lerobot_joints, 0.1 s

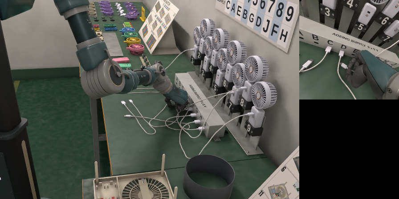R joints -20 25 15 86 -6 -49 84, 350 -499 795, 24 5 -97, 23 -97 1, 0, tips 18 38 106, 19 51 107, 6 44 68, -10 40 60, -21 39 54. Torso joints 878. Base. Camera -738 -601 1470, 85 17 -51, 22 -97 4
{"j1.pos": -19.6, "j2.pos": 25.5, "j3.pos": 14.9, "j4.pos": 86.4, "j5.pos": -5.9, "j6.pos": -49.0, "j7.pos": 83.7, "grip.pos": 0, "thumb_x.pos": 18.0, "thumb_y.pos": 38.2, "thumb_z.pos": 105.7, "index_x.pos": 19.2, "index_y.pos": 51.4, "index_z.pos": 107.5, "middle_x.pos": 6.3, "middle_y.pos": 43.5, "middle_z.pos": 67.5, "ring_x.pos": -10.0, "ring_y.pos": 39.8, "ring_z.pos": 59.9, "little_x.pos": -21.3, "little_y.pos": 39.3, "little_z.pos": 54.3, "t1.pos": 878.5, "forward.pos": 0.0, "left.pos": 0.0, "turn_left.pos": 0.0}

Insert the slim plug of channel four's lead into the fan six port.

{"j1.pos": -20.6, "j2.pos": 25.5, "j3.pos": 15.3, "j4.pos": 87.4, "j5.pos": -5.5, "j6.pos": -49.4, "j7.pos": 83.6, "grip.pos": 0, "thumb_x.pos": 21.0, "thumb_y.pos": 60.4, "thumb_z.pos": 90.3, "index_x.pos": 24.3, "index_y.pos": 30.2, "index_z.pos": 90.2, "middle_x.pos": 6.3, "middle_y.pos": 43.5, "middle_z.pos": 65.2, "ring_x.pos": -10.0, "ring_y.pos": 40.8, "ring_z.pos": 57.5, "little_x.pos": -21.2, "little_y.pos": 40.3, "little_z.pos": 52.8, "t1.pos": 878.5, "forward.pos": 0.0, "left.pos": 0.0, "turn_left.pos": 0.0}
